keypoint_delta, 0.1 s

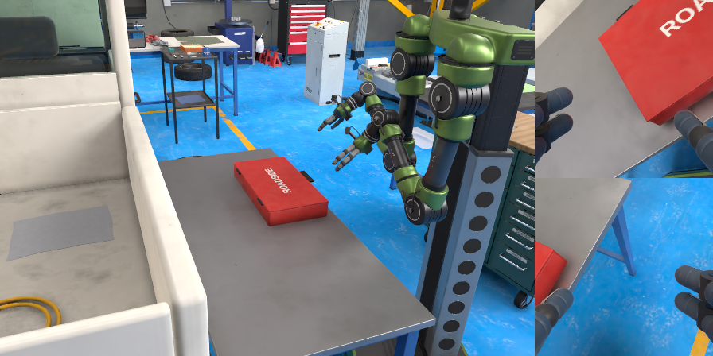R 280 681 1943, -53 77 36, 63 7 77, 80, tips 0 -49 146, 12 48 147, -12 48 146. L 275 684 1518, -72 64 -26, 18 54 82, 80, tips 0 49 146, 12 -48 147, -12 -48 147. Base. Camera 1703, 1 44 90, 100 -2 0

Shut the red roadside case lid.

done
